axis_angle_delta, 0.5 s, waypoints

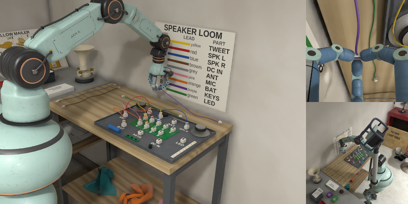R 639 11 79, 1 7 -100, -81 59 3, 8, tips 0 -13 132, 11 7 132, -9 5 130. Base. Camera -412 -900 603, 69 61 -39, 67 -74 2

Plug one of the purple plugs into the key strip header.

position: -0.3 -1.9 5.8; rotation: -0.02 0.01 -1.00 38.7; gripper: 0.0; thumb: 0.0 1.0 -0.7; index: -1.2 -1.1 -1.1; middle: 0.7 -0.3 -0.4
base: 0.0 0.0 0.0
